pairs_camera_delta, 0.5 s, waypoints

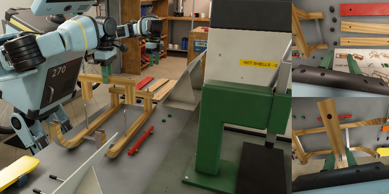R -155 -73 1068, 0 93 38, -26 37 -89, 31. L 47 -191 1495, -1 93 37, 60 -29 75, 45. Base. Camera 1436, 1 -93 -38

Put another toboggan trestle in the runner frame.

R: position x=-17 y=+9 z=+24 rotation rx=+0.2 ry=+4.5 rz=+2.3 grip=-31 | L: position x=+0 y=+0 z=+0 | base forward=+0 left=+0 turn_left=+0.0
